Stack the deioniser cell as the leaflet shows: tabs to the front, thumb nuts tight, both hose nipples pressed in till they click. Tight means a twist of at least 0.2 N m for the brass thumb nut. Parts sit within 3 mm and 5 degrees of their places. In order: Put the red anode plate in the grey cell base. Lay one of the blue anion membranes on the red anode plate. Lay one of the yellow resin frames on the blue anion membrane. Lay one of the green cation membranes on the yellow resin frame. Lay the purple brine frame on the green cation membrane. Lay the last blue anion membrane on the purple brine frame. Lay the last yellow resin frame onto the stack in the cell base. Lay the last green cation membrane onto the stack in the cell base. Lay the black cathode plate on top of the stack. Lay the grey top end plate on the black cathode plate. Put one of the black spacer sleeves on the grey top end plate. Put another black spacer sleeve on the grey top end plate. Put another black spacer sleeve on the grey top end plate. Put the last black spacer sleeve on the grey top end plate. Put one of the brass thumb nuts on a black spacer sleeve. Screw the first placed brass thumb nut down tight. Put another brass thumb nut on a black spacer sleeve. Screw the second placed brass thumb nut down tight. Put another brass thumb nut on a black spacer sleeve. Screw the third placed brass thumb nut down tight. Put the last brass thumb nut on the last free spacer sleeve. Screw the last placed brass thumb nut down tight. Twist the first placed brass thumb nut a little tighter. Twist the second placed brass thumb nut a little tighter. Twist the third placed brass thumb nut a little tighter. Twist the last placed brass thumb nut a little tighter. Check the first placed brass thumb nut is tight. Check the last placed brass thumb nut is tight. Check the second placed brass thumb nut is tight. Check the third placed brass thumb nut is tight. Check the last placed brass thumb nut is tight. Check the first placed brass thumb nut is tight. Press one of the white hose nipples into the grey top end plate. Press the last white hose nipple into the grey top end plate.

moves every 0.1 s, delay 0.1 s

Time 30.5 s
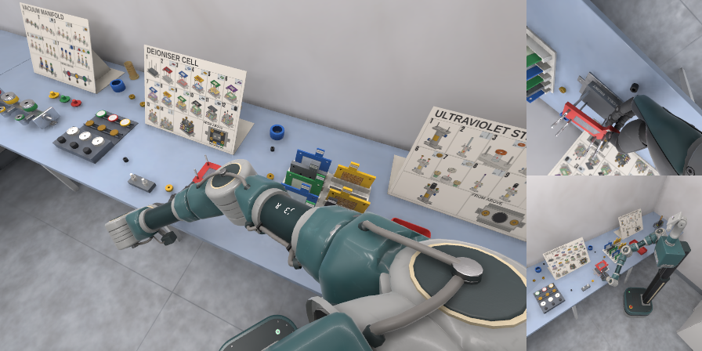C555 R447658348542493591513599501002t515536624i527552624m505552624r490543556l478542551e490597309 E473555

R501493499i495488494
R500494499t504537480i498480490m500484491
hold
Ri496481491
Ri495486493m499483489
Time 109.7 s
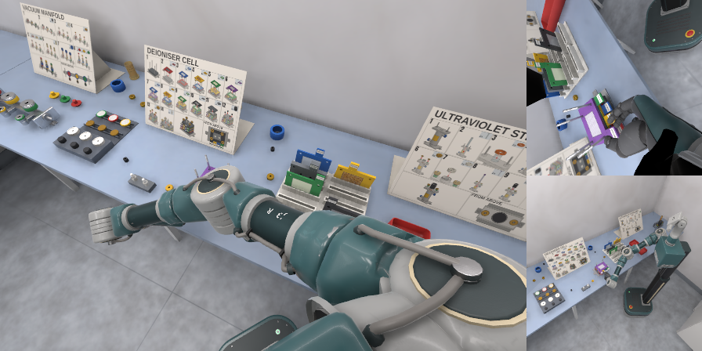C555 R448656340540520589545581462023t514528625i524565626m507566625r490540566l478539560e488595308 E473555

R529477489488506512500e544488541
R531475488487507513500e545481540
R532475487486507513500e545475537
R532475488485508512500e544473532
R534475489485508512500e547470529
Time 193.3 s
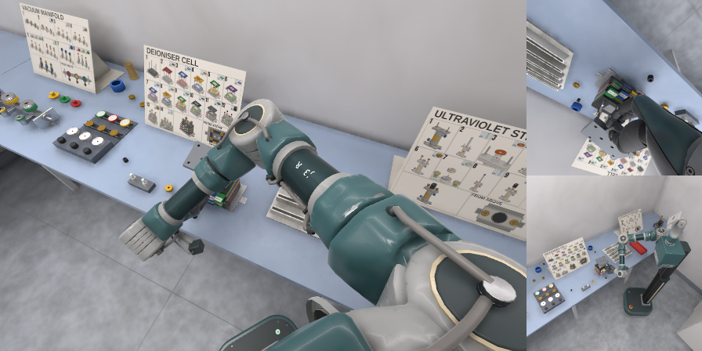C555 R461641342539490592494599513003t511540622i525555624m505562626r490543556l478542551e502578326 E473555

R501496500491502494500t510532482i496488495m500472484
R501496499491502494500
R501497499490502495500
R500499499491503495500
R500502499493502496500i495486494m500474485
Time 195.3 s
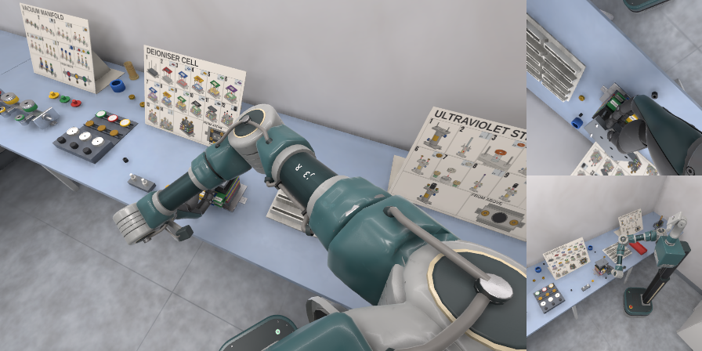C555 R462647342543503590513599490004t513538623i523554624m506560625r490543556l478542551e500580324 E473555

R501505499501500498500
R500505499t511535481
R500506498
R500505498
R500505499
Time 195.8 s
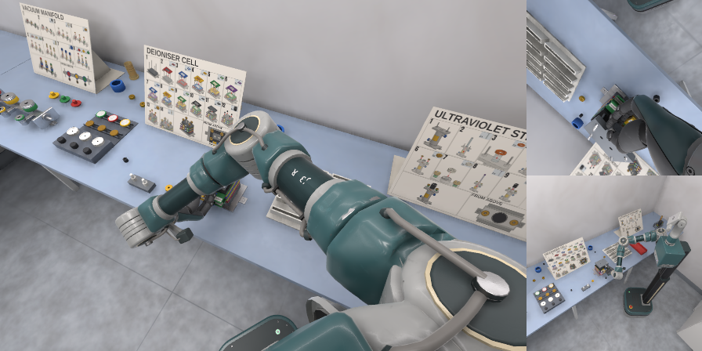C555 R462650342543502590516598490004t515539623i523555624m506560625r490543556l478542551e500582323 E473555

R500506499
R500506499
R500506498
R500504498
hold
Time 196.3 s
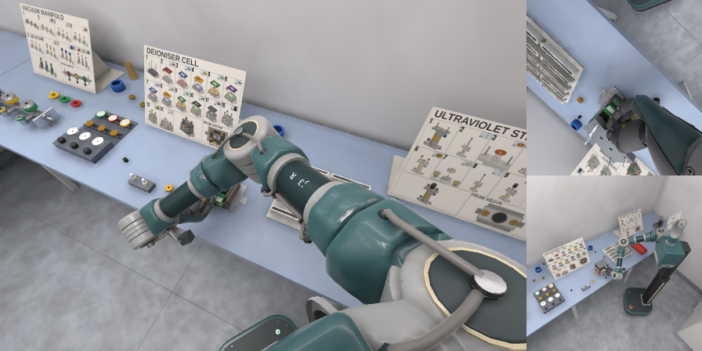C555 R462653342543502590516598491003t515539623i523554624m506559625r490543556l478542551e499584322 E473555

R500499499
hold
hold
Rt508534481m499475484
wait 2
R500499499t504518493i499494498m500486494
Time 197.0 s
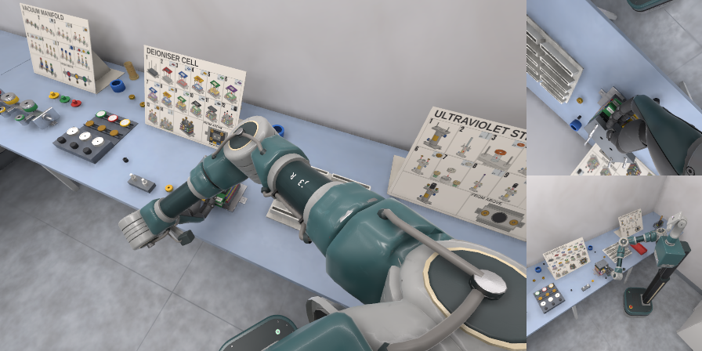C555 R462653342543502590516598490003t515539623i523554624m505559625r490543556l478542551e499584322 E473555

R500498499t501500500i501500500m501500500
R500497499t500499500i500501500m500501500
R500497498t500499500i499502500m500501500
R499498496t500498500i500503500m500501499
R497498493t500497500i500503500m500501499
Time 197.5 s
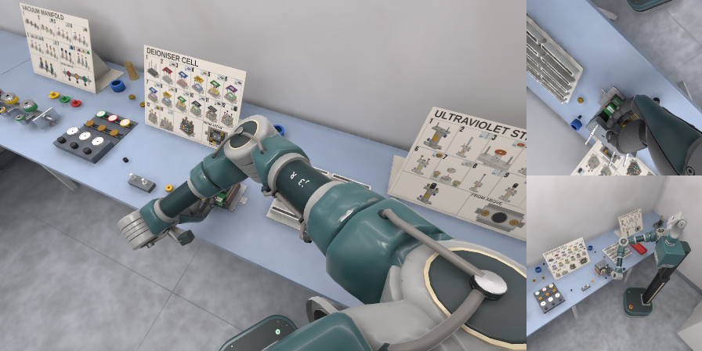C555 R462652342543502590516598491009t515537624i524556624m505564626r490543556l478542551e499583322 E473555

R495499488t500491500i500510501m501505499r500499504l500498503
R493499485i500512501m501506499l500499503
R493500484t500493501i500512501r500498507l501498506
R494499485i500503501m501502499l500499503
R496500490i500498500m501500499r500500503l500500503
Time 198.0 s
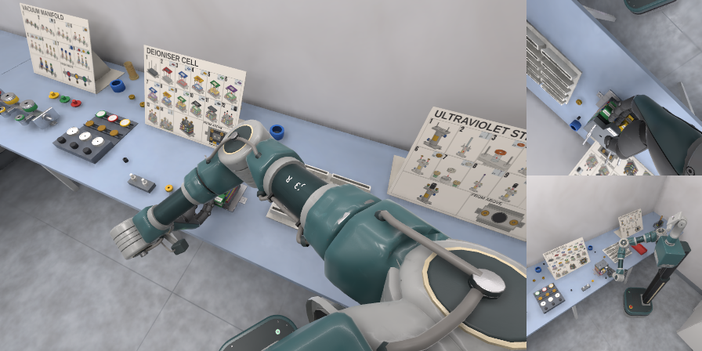C555 R460652336543502590516598491029t515527624i524570625m506571625r490541562l478540556e496585320 E473555

Rm501498500r500500502l500500502
Rm500496501r500500502
hold
Rr500500502l500500501
Rr500499501
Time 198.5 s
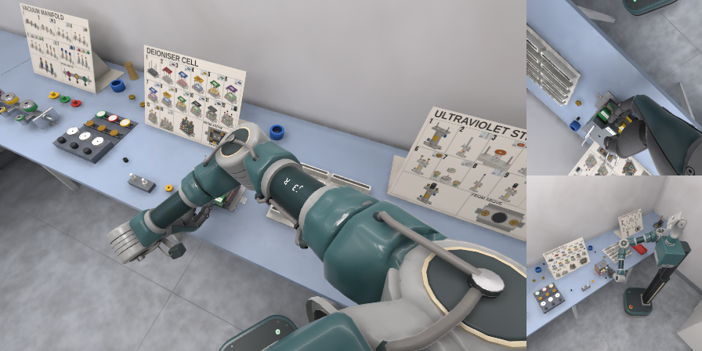C555 R459652335543502590516598491026t515527625i524567625m507567626r490540566l478540559e496585320 E473555

hold
Rl501499501
hold
R500495499498500501500
R500488499494500503500
R500480499489500505500
R500474500486500507500
R500471500484500507500
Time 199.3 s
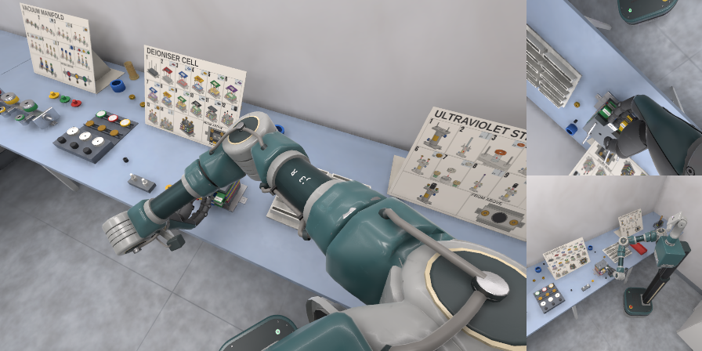C555 R459646335542516589510597478026t515527625i524567625m507567626r490540566l479539560e501580325 E473555

R501469500484500507500
R501471500485500507500
R500475500487500507500
R500482499490501505500
R499488499494501503500
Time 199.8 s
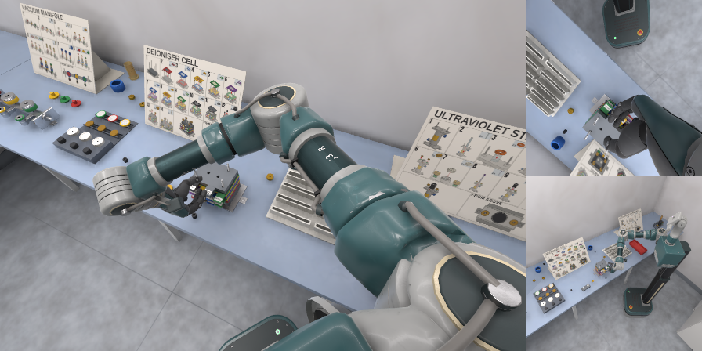C555 R459634335539542582499589455026t515527625i524567625m507567626r490540566l479539560e511572332 E473555

R499493499497500501500
hold
hold
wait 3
R500500498
hold
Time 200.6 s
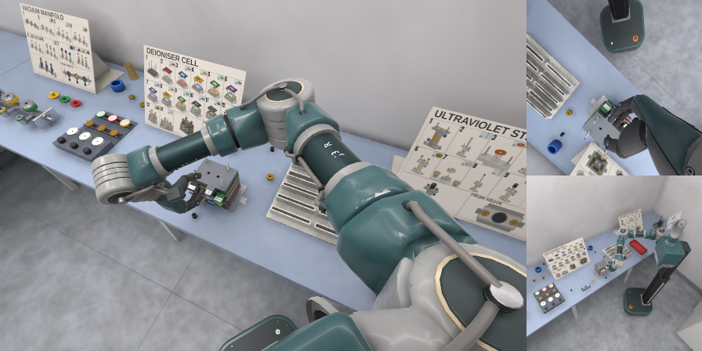C555 R459632335538545581498588453026t515527625i524567625m507567626r490540566l479539560e512571332 E473555

hold
R500500499
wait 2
B501502497
B506508488
B512516474
B520525459
B526533446
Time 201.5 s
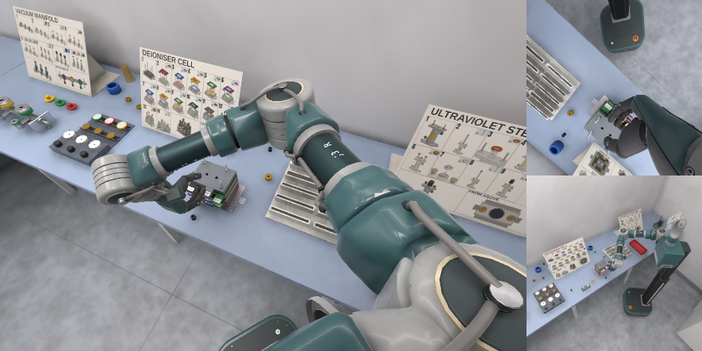C555 R458632335538545581498588453026t515527625i524567625m507567626r490540566l479539560e511571333 E473555

B532539436
B536544427
B539547422
B541548418
B541548418
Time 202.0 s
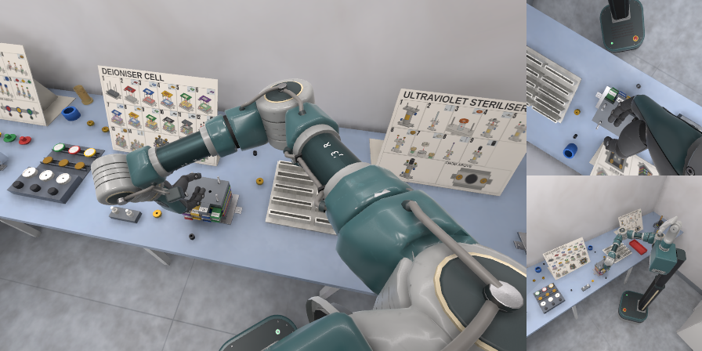C555 R459632335538545581498588453026t515527625i524567625m507567626r490540566l479539560e512571333 E473555

B540547420
B537544425
B533540433
B528534442
B522528454
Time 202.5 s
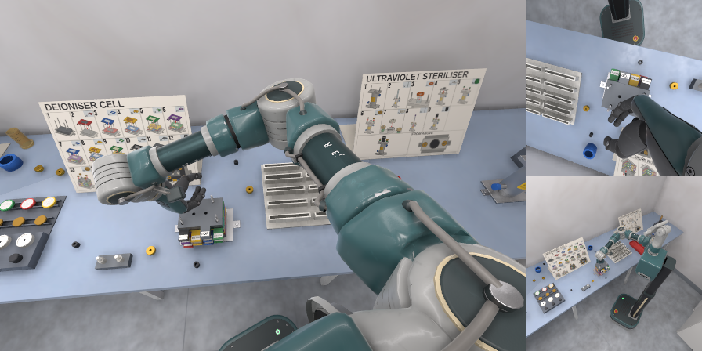C555 R459632335538545581498588453026t515527625i524567625m507567626r490540566l479539560e513571332 E473555

B516519467
B508511482
hold
hold
hold
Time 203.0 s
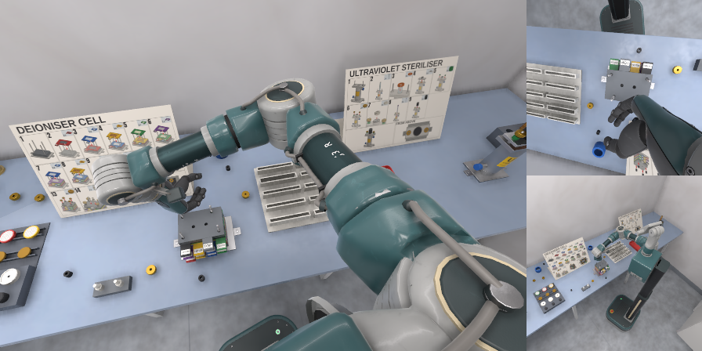C555 R459632334538545581498588453026t515527625i524567625m507567626r490540566l479539560e513571332 E473555

hold
hold
hold
hold
hold
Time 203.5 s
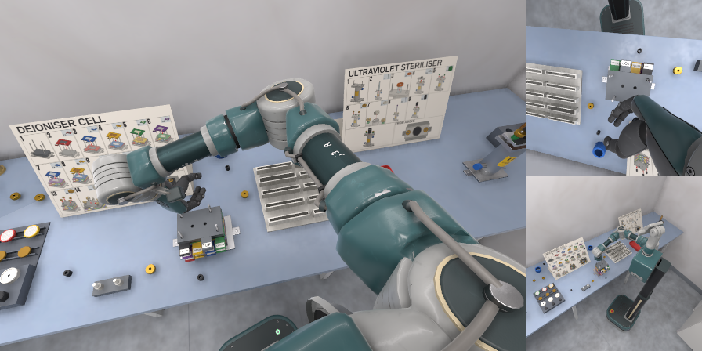C555 R459632335538545581498588453026t515527625i524567625m507567626r490540566l479539560e513571332 E473555

R501499505498505504500t500498500i500503501m500502500
R502499513496510509500
R504500521494515513500i500502500
R505500525493517516500
R506500528492519518500
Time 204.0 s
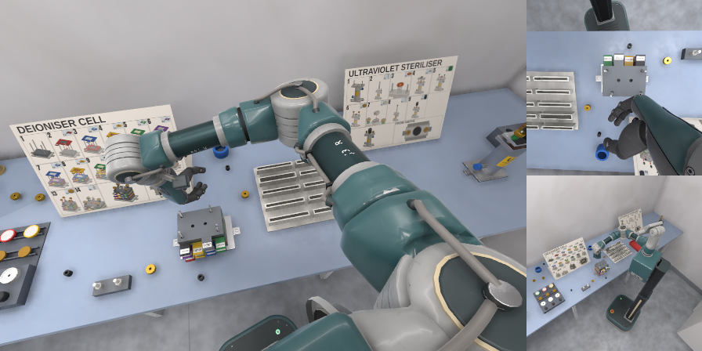C555 R460633342544557570475582449030t515525625i524569625m507569626r490540566l479539560e521572334 E473555

R506501530492520519500
R507504530491521519500
R507506530491522519500
R507508531492521519500
R507510531492521519500
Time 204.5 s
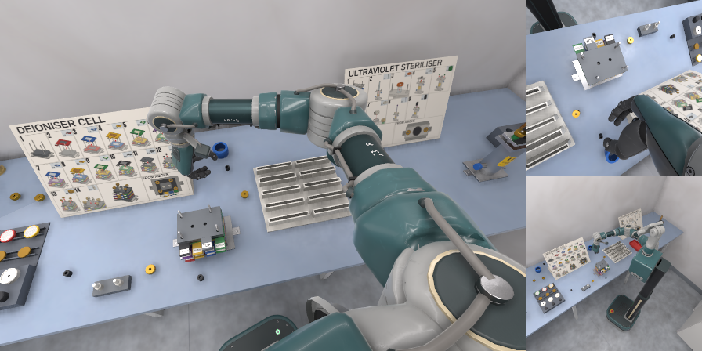C555 R463636356542580542433559455030t515525625i524569625m507569626r490540566l479539560e536575335 E473555

R508512530491521519500
R508514530491521519500
R508515529492521519500
R508517529492521519500
R509519529492521520500
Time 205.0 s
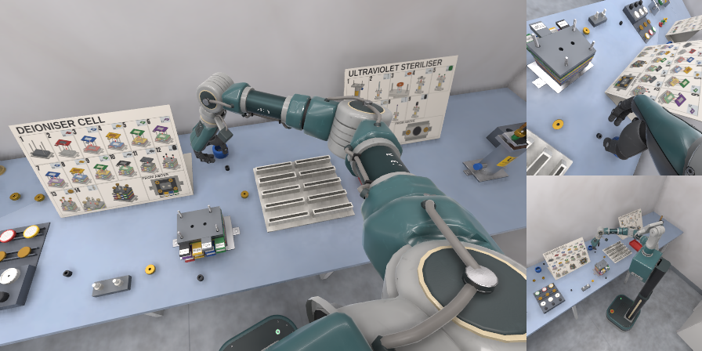C555 R466644371524596516406527478030t515525625i524569625m507569626r490540566l479539560e547582332 E473555

R509523529492521519500
R508529525493519517500
R506534519494515513500
R503534510497509508500
R500530504499504504500
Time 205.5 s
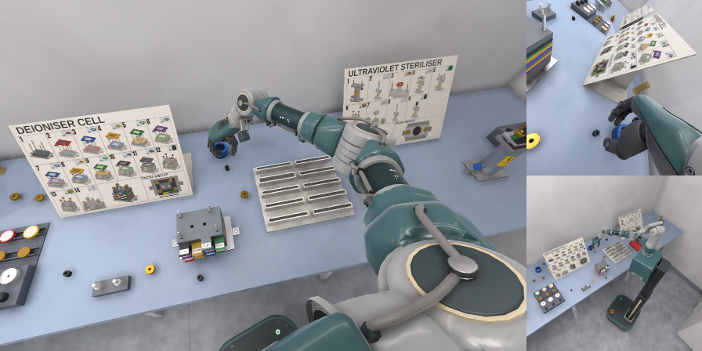C555 R469658382501600500400501505030t515525625i524569625m507569626r490540566l479539560e548592327 E473555

R500525500
R500520498
R500515498
R499511498
R499508499
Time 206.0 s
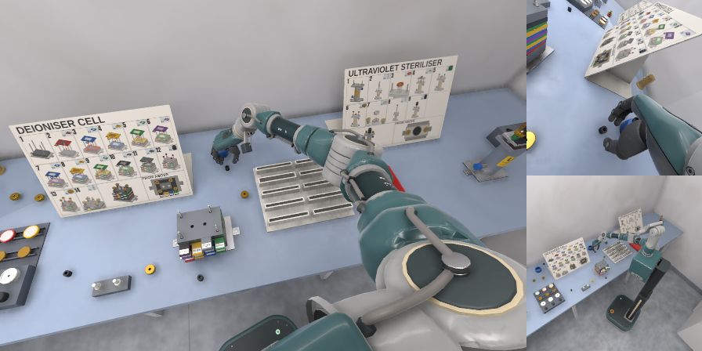C555 R469668382500600500400500506030t515525625i524569625m507569626r490540566l479539560e545596325 E473555

R500504499
R500501498
R500500498
hold
hold
